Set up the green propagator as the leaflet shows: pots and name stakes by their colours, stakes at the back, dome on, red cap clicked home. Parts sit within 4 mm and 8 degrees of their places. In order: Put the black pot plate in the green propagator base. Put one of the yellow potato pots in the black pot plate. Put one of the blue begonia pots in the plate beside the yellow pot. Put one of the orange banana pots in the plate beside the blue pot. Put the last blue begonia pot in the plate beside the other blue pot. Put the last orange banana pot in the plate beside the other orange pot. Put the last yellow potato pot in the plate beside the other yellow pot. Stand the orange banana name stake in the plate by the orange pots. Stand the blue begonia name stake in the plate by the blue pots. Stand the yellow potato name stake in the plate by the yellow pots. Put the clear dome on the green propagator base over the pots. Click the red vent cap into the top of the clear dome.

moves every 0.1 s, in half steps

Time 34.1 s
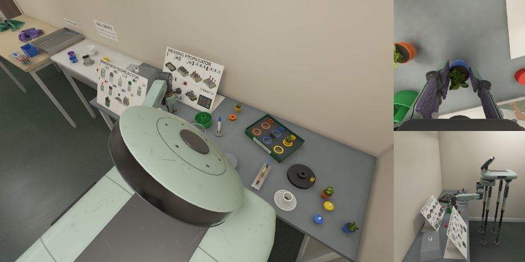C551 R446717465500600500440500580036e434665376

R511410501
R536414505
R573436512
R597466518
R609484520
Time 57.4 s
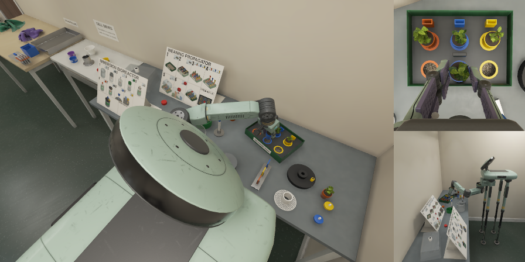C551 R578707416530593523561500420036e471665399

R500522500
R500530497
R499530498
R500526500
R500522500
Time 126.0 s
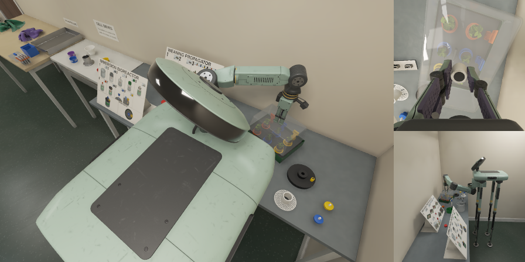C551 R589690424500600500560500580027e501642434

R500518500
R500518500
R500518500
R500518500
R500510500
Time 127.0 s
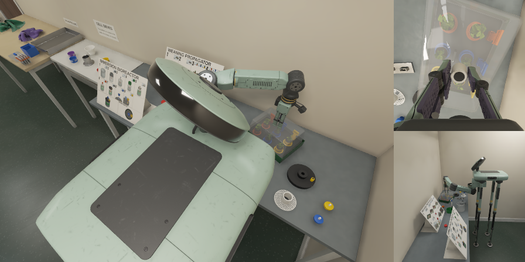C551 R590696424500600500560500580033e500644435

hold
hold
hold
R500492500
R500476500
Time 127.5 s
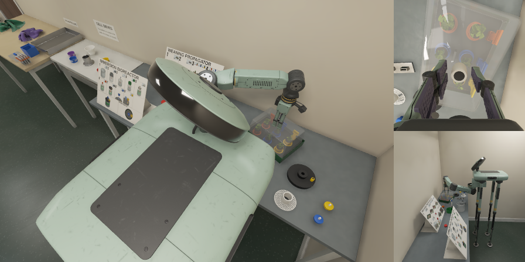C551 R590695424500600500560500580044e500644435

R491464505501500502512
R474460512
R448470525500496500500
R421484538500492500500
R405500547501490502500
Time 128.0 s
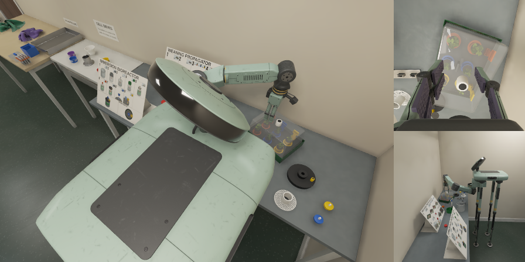C551 R576687430500600501557500582056e490642433

R401510548501488504500
R401514548501486504500
R401514548502484503500
R399514550502484503500
R403514547501484504500
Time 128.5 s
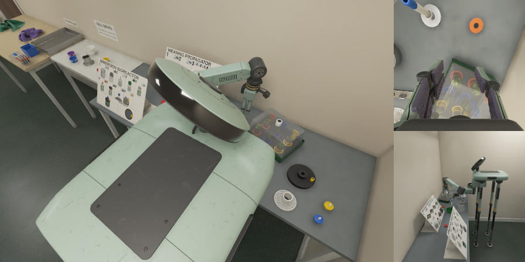C551 R549691443497600502545499589056e466647426

R403514547502484506500
R399516550502484506500
R402516550501484504500
R404514549501484504500
R404514546502486506500e455490454
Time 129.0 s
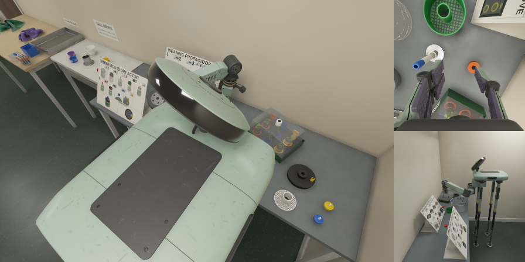C551 R522695457493600502531500595056e449652416

R403514547502486506500e461474449
R399514550502484503500e467486457
R399514550502484503500
R403514547501484504500
R403514547501484504500
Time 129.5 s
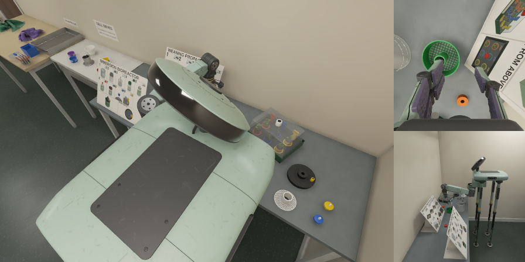C551 R495699470490599501517500599056e440650405

R404514549501486504500
R402514550501486504500
R401516548502484506500
R403514547502484506500
R404514549501484504500
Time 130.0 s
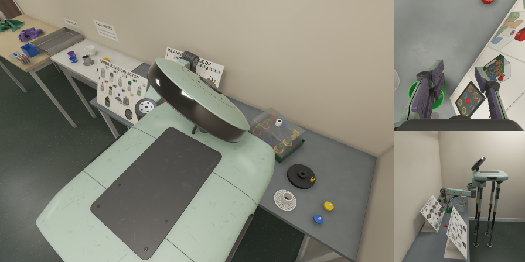C551 R468703483486599500502500600056e437653402

R402514550501484504500
R404516549501486504500
R404516549501486504500
R404514549502486503500
R408514548502490503500
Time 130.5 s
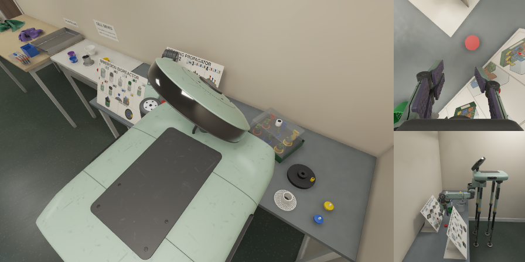C551 R441707495484599497489501599056e439657407

R420512541502494503500
R443508531
R466504521
R487502510
hold
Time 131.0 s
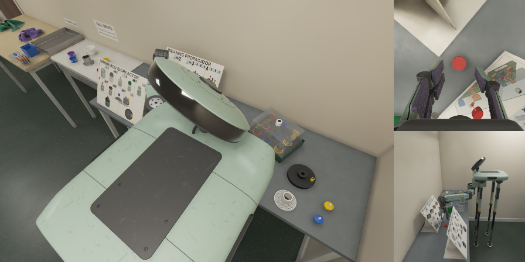C551 R430709501483599498487500599056e444659413

R501500502501500502500
hold
R501508502
R501520502
R500534500
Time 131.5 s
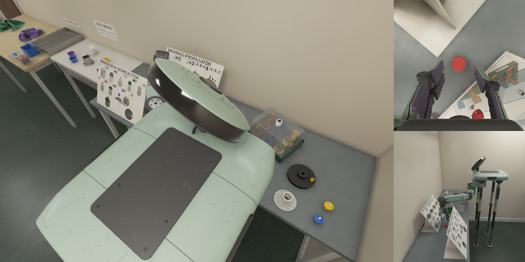C551 R430712501483598498487500599056e443660413

R500542500
R500550500
R500558500
R500554500
R503542500
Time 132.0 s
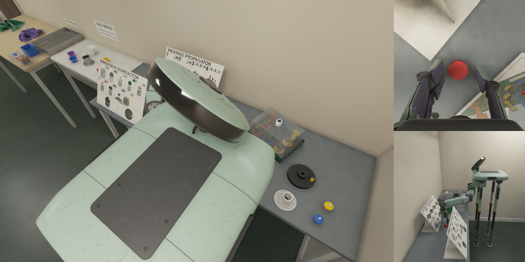C551 R430725501483598498487500599056e441666412

R500524500
R500510500
hold
R500500500498500501460
R500500500498500501460
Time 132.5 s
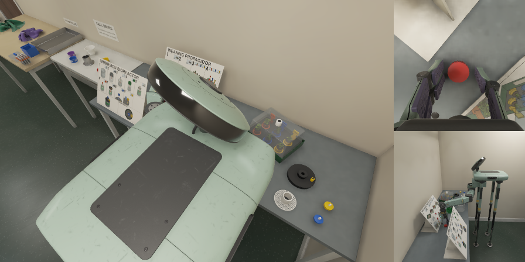C551 R430728501482598497487500599054e441668412

R500500500500500500460
R500498500500500500460
R500498500500500500460
R500500500500500500464
hold
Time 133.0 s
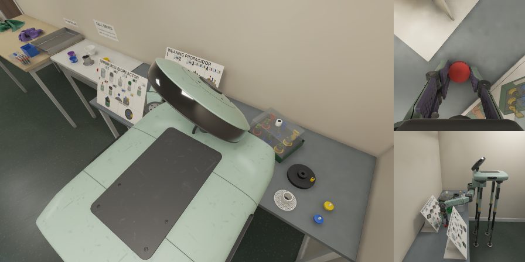C551 R430727501482598497487500599036e441668412

hold
R500496500
R500474500
R502446499
R508420497
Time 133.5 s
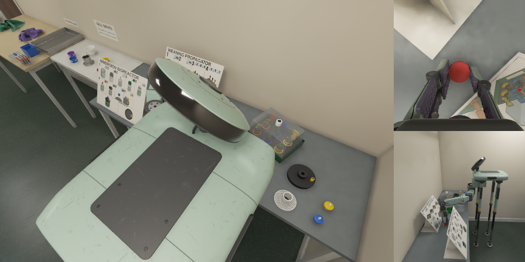C551 R430720501482598498487500599036e442665412

R518408491500502500500
R547422479500504500500
R574446466500506500500
R591468455499512498500
R597482453499514498500e482490473
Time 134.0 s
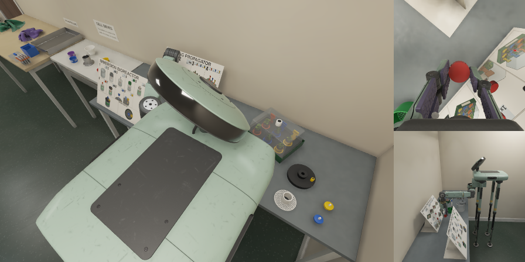C551 R447703493482598500494499600036e439654406

R599488452499514498500
R597492453499516498500
R597490453497516500500
R597490453497516500500
R600490453498516497500
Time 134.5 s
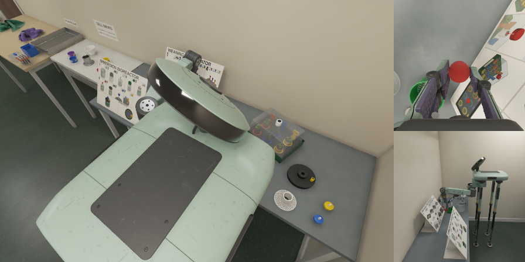C551 R474700480481598502509500600036e438651403

R602488452499516498500
R600488453499516498500
R599488454499516498500
R600486453499516498500
R599486452499516498500
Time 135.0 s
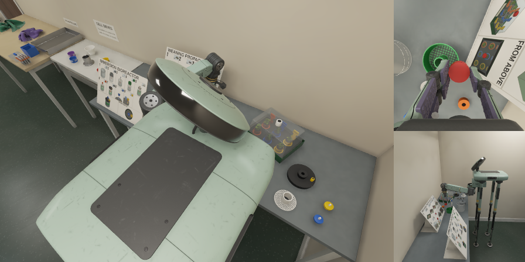C551 R501697467482598505524500597036e442647406

R599486454499516498500
R599486454499516498500
R600486453499516498500
R600484453499516498500
R600484453499516498500
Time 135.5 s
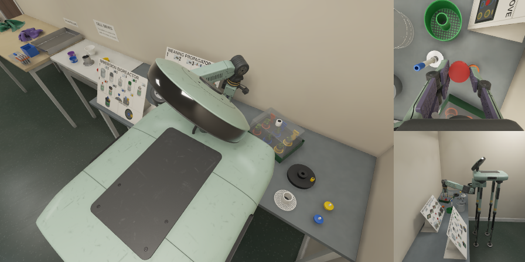C551 R528693455483598507538500592036e454642415

R597486453500514500500
R596486454500514500500
R600486453499516498500
R599484454499516498500
R599484452499516498500
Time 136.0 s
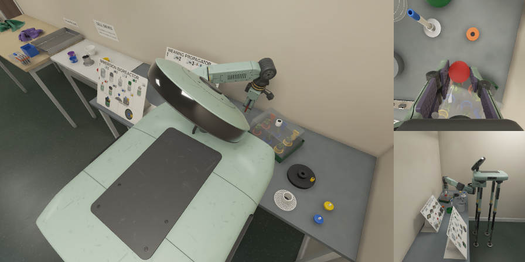C551 R555688442484598509551501586036e473636424

R597486453502516499500
R599486454502516499500e591512536
R594486455499512498500e591518533
R590488456499508498500e590504519
R570490466500504500500
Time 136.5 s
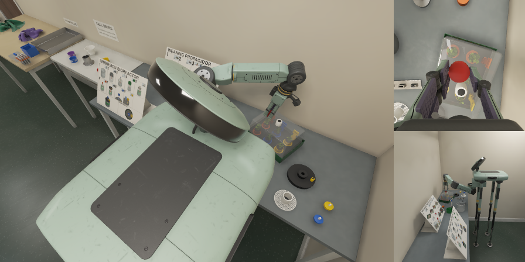C551 R580685430485598511560500580036e498636432

R550492477
R524496489
hold
hold
hold
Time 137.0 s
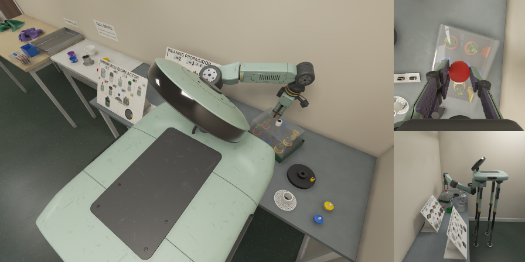C551 R585684428486598511560500580036e505635432

R519512485500502500500
R536522472500502497500
R530528477
R510528493500502500500
R500526500
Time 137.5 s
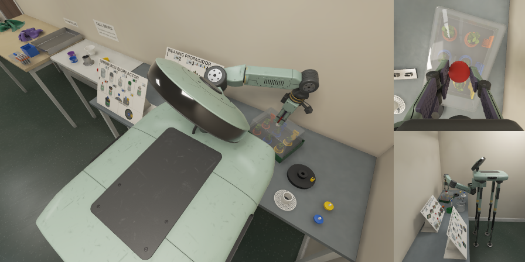C551 R590690424486598511562500579036e510637432

R500526500
R500528500
R500526500
R500528500
hold
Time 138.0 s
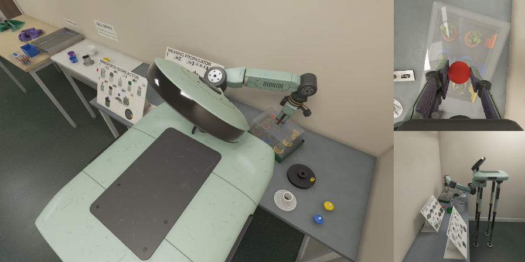C551 R590694423486598512562499579036e510638433

hold
R500508500
R500500500
R500496500
R498494501
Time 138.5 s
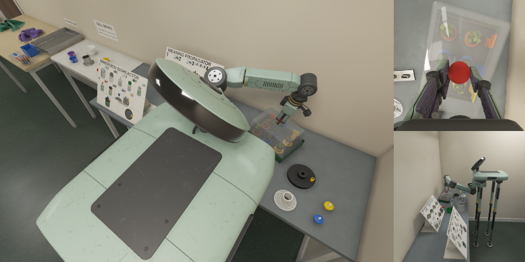C551 R590693423486598511562500579036e510638433

hold
hold
hold
R500502500
R500504500
R502504499
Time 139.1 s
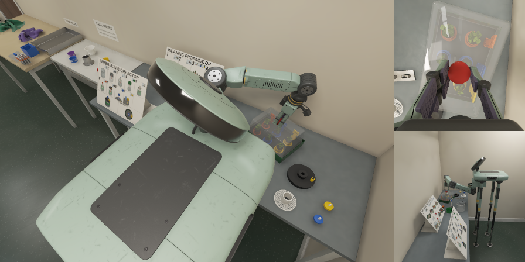C551 R590693424486598511562500579036e510638433

R500502500499500498516
hold
hold
hold
hold
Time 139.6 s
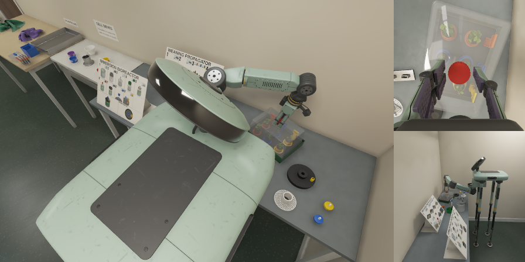C551 R590694424487599511562499579052e509639433

hold
R500496500500500500540
R500478500500500500540
R498456497501500502540
R483436485501500502540
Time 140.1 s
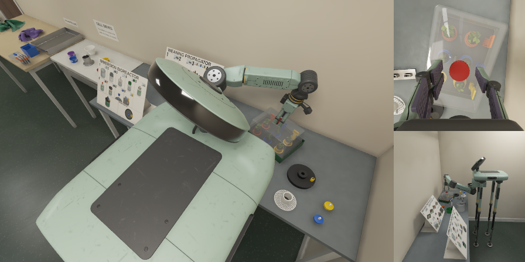C551 R590689423487598511562500579062e509637432

R468424472500500500540
R454426463500500500540
R450432458500500500540
R456448463498500501532
R469464473
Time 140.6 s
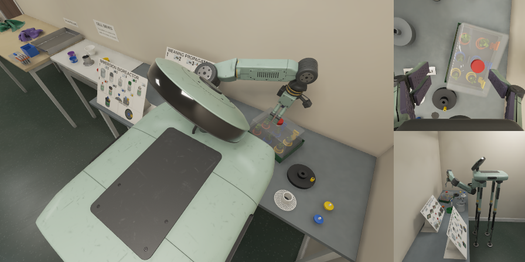C551 R579670414487599511562499579105e500628427

R485482487
hold
hold
hold
hold
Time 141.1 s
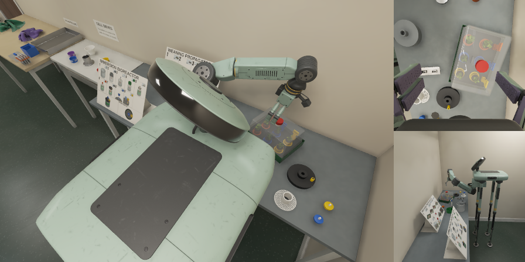C551 R577668412486598511562500579119e499627426

hold
hold
hold
hold
hold
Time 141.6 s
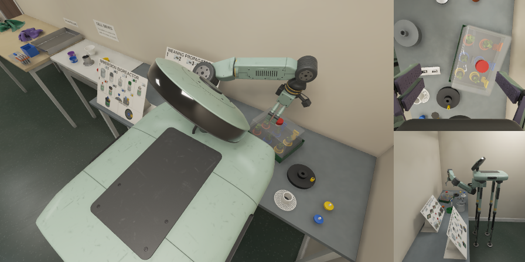C551 R577668412486598511562500579120e499627426

hold
hold
hold
hold
hold
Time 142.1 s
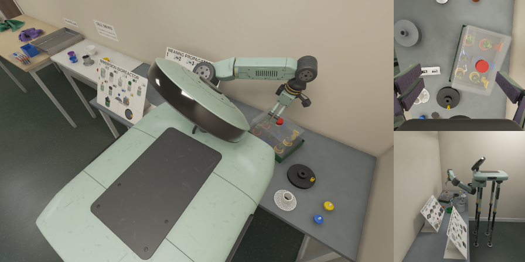C551 R577668412486598511562500579120e499627426

done
